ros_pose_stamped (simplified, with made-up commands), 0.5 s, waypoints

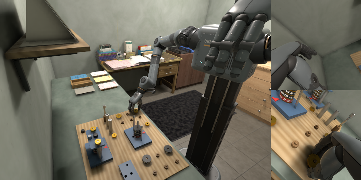R 345 -373 28, 1 1 -100, 100 -4 1, 36, tips 17 19 124, 26 72 125, 6 72 125, -13 40 65. L 579 181 586, 0 0 -100, -100 -1 0, 96, tips 17 13 122, 29 -106 123, 6 -107 125, -18 -107 121. Base. Camera 917 281 674, -57 -66 -48, -76 65 1
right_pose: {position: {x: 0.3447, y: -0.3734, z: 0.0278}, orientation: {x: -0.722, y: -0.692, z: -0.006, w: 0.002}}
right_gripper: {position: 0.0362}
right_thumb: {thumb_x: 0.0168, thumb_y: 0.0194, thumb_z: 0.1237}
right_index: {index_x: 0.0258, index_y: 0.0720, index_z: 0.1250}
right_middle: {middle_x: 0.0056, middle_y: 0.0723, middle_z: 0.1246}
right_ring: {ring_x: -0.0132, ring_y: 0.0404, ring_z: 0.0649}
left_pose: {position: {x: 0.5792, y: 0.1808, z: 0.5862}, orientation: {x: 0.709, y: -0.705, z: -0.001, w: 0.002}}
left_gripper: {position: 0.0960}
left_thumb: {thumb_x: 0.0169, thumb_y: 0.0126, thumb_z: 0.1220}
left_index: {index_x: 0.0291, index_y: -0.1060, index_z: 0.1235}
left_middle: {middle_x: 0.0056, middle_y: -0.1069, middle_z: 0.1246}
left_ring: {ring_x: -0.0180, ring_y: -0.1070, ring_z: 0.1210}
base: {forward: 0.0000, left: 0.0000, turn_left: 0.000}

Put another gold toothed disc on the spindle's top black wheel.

right_pose: {position: {x: 0.3448, y: -0.3735, z: 0.0326}, orientation: {x: -0.722, y: -0.692, z: -0.006, w: 0.002}}
right_gripper: {position: 0.0206}
right_thumb: {thumb_x: 0.0169, thumb_y: 0.0298, thumb_z: 0.1215}
right_index: {index_x: 0.0258, index_y: 0.0660, index_z: 0.1240}
right_middle: {middle_x: 0.0056, middle_y: 0.0654, middle_z: 0.1227}
right_ring: {ring_x: -0.0132, ring_y: 0.0404, ring_z: 0.0592}
left_pose: {position: {x: 0.5792, y: 0.1809, z: 0.5861}, orientation: {x: 0.709, y: -0.705, z: -0.001, w: 0.002}}
